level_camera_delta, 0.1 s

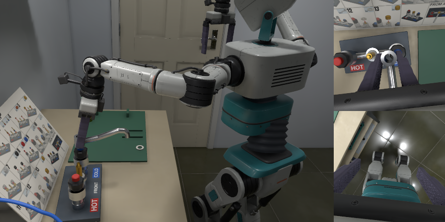R 243 323 1299, 0 100 0, 86 0 51, 128. L -248 517 788, -24 97 -4, -18 -1 98, 31. Base. Camera 685, 3 45 89, 100 -6 0

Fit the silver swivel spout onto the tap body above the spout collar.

R500500500 L505507457499499499470
